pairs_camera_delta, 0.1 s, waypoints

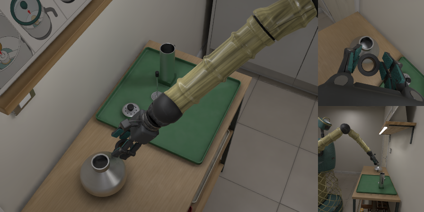R -118 119 1192, -62 49 61, -7 -81 58, 58. Camera 1223, -1 -59 -81

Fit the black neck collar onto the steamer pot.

position x=-15 y=+10 z=-11 rotation rx=-0.5 ry=-2.3 rz=-2.2 grip=-10
